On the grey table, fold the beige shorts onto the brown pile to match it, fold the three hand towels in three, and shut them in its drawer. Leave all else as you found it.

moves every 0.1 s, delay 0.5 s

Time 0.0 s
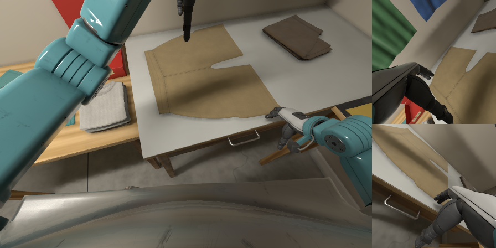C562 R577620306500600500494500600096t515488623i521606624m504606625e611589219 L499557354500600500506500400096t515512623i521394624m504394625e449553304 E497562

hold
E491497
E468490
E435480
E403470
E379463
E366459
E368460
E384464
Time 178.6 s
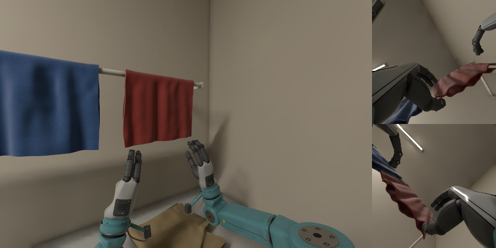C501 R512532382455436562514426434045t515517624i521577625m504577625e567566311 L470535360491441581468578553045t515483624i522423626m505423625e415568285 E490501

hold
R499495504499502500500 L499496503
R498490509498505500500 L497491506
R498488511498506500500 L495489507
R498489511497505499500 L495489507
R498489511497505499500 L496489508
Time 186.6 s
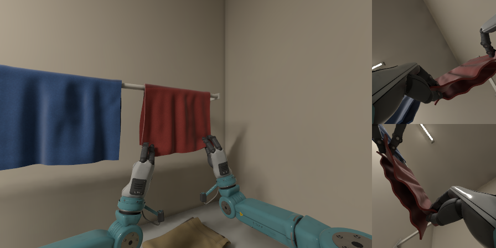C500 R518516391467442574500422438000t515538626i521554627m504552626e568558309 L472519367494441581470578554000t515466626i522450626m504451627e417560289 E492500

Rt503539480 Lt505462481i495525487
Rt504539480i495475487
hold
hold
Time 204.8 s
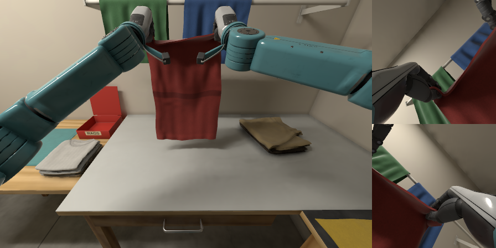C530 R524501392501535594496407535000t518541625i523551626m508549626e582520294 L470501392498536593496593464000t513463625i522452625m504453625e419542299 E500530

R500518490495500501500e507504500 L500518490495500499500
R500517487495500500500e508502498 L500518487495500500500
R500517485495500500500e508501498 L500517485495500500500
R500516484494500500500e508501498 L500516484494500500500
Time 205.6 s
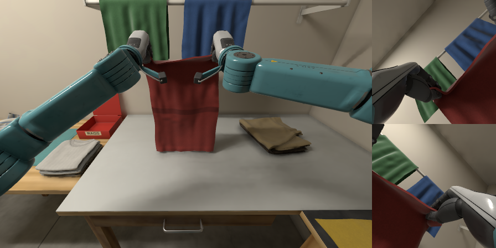C530 R524516386499545589499411545000t518541625i523551626m508549626e588524294 L468516385499545589500589455000t513463625i522452625m504453626e412551297 E500530

R500515485493500500500e506499498 L500515485493500500500
R500515485493500500500e505499498 L501515485493500500500
R500515485493500500500e505500498 L500515485493499500500
R500516484493501500500e505500498 L500516485493499500500
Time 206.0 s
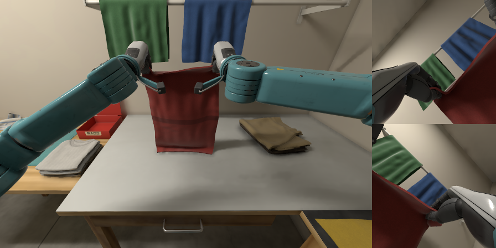C530 R524524378499554584499416554000t518541625i523551626m508549626e591524292 L468524378500554584500584446000t513463625i522452625m503453626e409553295 E500530

R501516484493501500500e504500498 L500516484493500500500e497501499
R500515485493500500500e504500498 L500515484493500500500e494501498
R500515485493500500500e504501499 L500515485493500500500
R500514484493500500500e504500499 L500514485493500500500
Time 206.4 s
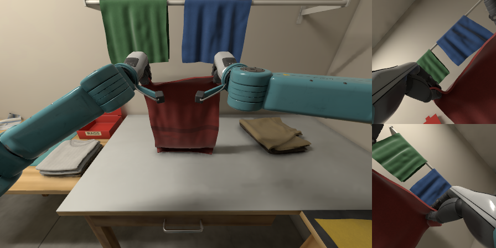C530 R524531371499562579499421562000t518541625i523551626m508549626e593525291 L468531371499562579500579438000t513463625i522452625m503453626e407554294 E500530

R500515484493500500500e503501499 L500515484493500500500
R500515484493500500500e503501499 L500515484493500500500
R500515484493500500500e502500500 L500515484493500500500
R500515484493500500500e502500499 L500515484493500500500
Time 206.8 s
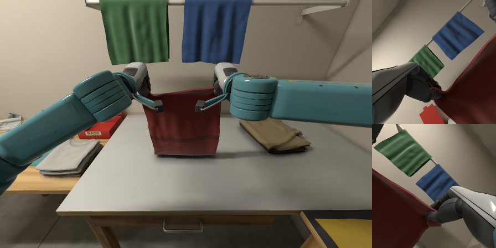C530 R524537365499568573499427568000t518541625i523551626m508549626e595525290 L468537364500568573501573432000t513463625i522452625m503453626e405555293 E500530

R500515484493500500500 L500515484493500500500
R500515485493500500500 L500514485493500500500
R500515485493500500500 L500515485493500500500
R500515485493500500500 L500516485493500500500
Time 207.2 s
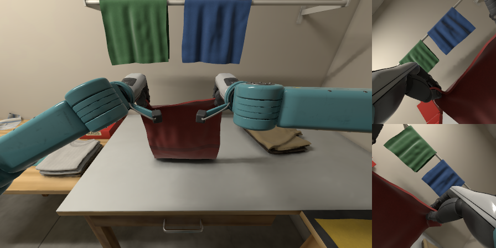C530 R524544358499575566499434575000t518541625i523551626m508549626e596525290 L468544357500575566501566425000t513463625i522452625m503453626e404557292 E500530

R500515484492500500500 L500515484493500500500
R500515484492500500500 L500515484492500501500
R500515485492500500500 L500515485492500501500
R500515485492500500500e499500500 L500515485492500500500
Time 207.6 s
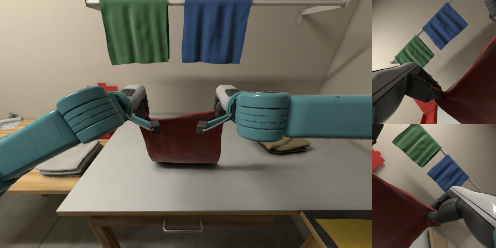C530 R524551351499581558499442581000t518541625i523551626m508549626e597526290 L468551350500581558501558419000t513463625i522452625m503453626e403558291 E500530

R500515484492500500500e499500500 L500515484492500500500
R500515484493500500500e500501500 L500515485492499500500
R501515485493500500500 L501515485492499500500
R500515485492500499500 L501515484492500500500e497498499
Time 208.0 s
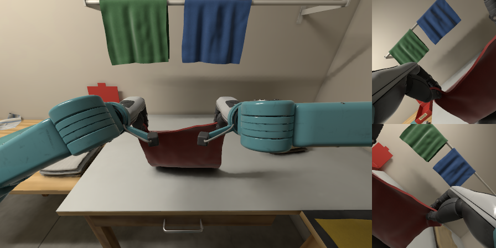C530 R524559343499588548499452588000t518541625i523551626m508550626e598528290 L468559342500588548500548412000t513463625i522452625m503453626e403561291 E500530

R500515484492500500500 L500515484493500500500e493492498
R499515484492500500500 L499515485493500500500e493490498
R500515485492500500500 L500515485492500500500t507462481e494491498
R500516485492500500500 L500515485492500500500e494492498
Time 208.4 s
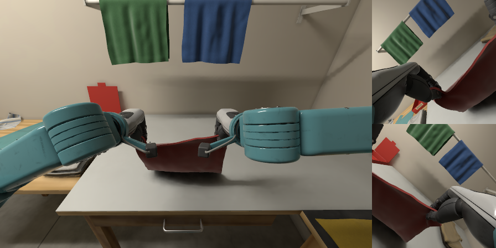C530 R524565336499592538499462592000t518541625i523551626m508550626e598528289 L469565335500593538501538407000t513463625i522452625m503453626e403563290 E500530

R500515484492500500500 L500515485492500500500e496491499
R500515484492500500500 L500515484492500500500e495491499
R500515485492500500500 L500515484492500500500e495491498
R500515485492500500500 L500515485492500500500e495491498
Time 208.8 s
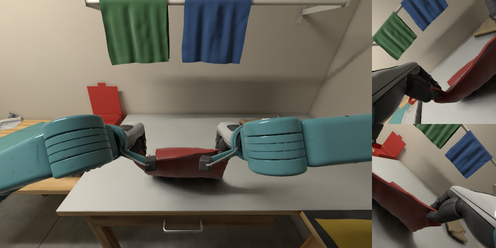C530 R524572328500596527499473596000t518541625i523552626m508550626e598530290 L469572328500596528501528404000t513463625i522452625m503453626e401559290 E500530

R500514486493500500500 L500514486493500500500e496491498
R500513487494500499500 L500513487494500500500e496491499
R500511489495500499500 L500510489495500500500e497493499
R500509491495500500500 L500509491495500500500e498496499
